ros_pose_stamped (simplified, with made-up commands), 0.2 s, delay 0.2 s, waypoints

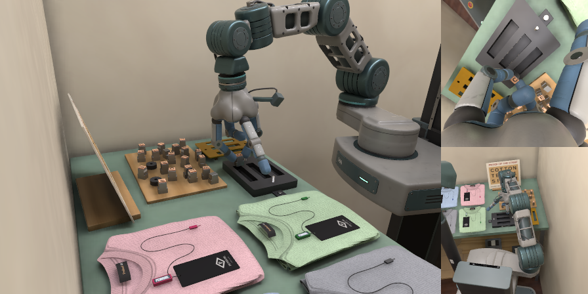R 471 23 56, -13 -4 -99, 97 21 -14, 13, tips 0 -16 158, 126 0 136, 0 16 157, 23 0 98. Base. Camera 650 702 353, -18 -91 -37, -98 19 2
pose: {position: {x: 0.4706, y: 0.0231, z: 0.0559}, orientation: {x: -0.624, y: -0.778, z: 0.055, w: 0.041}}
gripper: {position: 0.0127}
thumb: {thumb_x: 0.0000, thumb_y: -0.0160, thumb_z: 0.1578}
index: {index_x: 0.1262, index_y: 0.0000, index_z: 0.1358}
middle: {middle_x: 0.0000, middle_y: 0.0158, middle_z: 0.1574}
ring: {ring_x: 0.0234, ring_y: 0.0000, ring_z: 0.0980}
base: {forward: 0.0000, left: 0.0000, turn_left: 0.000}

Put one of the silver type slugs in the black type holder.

pose: {position: {x: 0.4707, y: 0.0231, z: 0.0498}, orientation: {x: -0.618, y: -0.783, z: 0.054, w: 0.041}}
gripper: {position: 0.0000}
thumb: {thumb_x: 0.0000, thumb_y: -0.0134, thumb_z: 0.1568}
index: {index_x: 0.1263, index_y: 0.0000, index_z: 0.1357}
middle: {middle_x: 0.0000, middle_y: 0.0116, middle_z: 0.1558}
ring: {ring_x: 0.0233, ring_y: 0.0000, ring_z: 0.0979}
base: {forward: 0.0001, left: 0.0000, turn_left: 0.000}
